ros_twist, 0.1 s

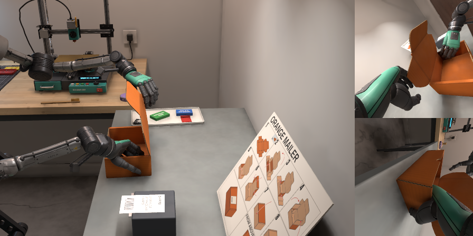R 608 -109 883, 73 -8 -68, -4 99 -16, 3, tips 15 40 123, 21 59 124, 4 58 124, -12 57 120, -27 59 109. L 626 176 994, 28 -30 -91, -56 72 -41, 24, tips 15 -27 124, 21 -66 125, 4 -67 125, -12 -67 121, -28 -69 109. Base. Camera 691 -1223 1571, 4 91 -41, 100 -4 -1

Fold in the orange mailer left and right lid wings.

right_twist: {linear: {x: 0.000, y: 0.000, z: 0.000}, angular: {x: 0.00, y: 0.00, z: 0.00}}
right_gripper: {position: 0.000}
right_thumb: {thumb_x: 0.000, thumb_y: 0.000, thumb_z: 0.000}
right_index: {index_x: 0.000, index_y: 0.000, index_z: 0.000}
right_middle: {middle_x: 0.000, middle_y: 0.000, middle_z: 0.000}
right_ring: {ring_x: 0.000, ring_y: 0.000, ring_z: 0.000}
right_little: {little_x: 0.000, little_y: 0.000, little_z: 0.000}
left_twist: {linear: {x: -0.025, y: -0.007, z: -0.003}, angular: {x: 0.00, y: 0.00, z: 0.00}}
left_gripper: {position: 0.025}
left_thumb: {thumb_x: 0.000, thumb_y: 0.000, thumb_z: 0.000}
left_index: {index_x: 0.000, index_y: 0.000, index_z: 0.000}
left_middle: {middle_x: 0.000, middle_y: 0.000, middle_z: 0.000}
left_ring: {ring_x: 0.000, ring_y: 0.000, ring_z: 0.000}
left_little: {little_x: 0.000, little_y: 0.000, little_z: 0.000}
cmd_vel: {linear: {x: 0.000, y: 0.000}, angular: {z: 0.00}}
